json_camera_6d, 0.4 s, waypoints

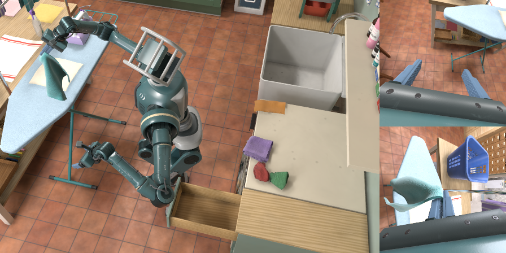R -707 -353 1797, -72 55 43, -69 -46 -56, 4. L -489 140 1674, -69 19 70, 39 -72 57, 90. Base. Camera 2458, 0 -61 -79
{"right": {"position": [-0.707, -0.353, 1.797], "rotation": [0.112, 0.700, -0.705, -0.690, -0.456, -0.563], "gripper": 0.004}, "left": {"position": [-0.489, 0.140, 1.674], "rotation": [-0.615, -0.665, -0.423, 0.389, -0.723, 0.571], "gripper": 0.090}, "base": [0.000, 0.000, 0.000]}

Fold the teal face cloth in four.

{"right": {"position": [-0.693, -0.304, 1.752], "rotation": [0.193, 0.744, -0.640, -0.694, -0.357, -0.625], "gripper": 0.007}, "left": {"position": [-0.489, 0.140, 1.674], "rotation": [-0.615, -0.665, -0.423, 0.389, -0.723, 0.571], "gripper": 0.090}, "base": [0.000, 0.000, 0.000]}
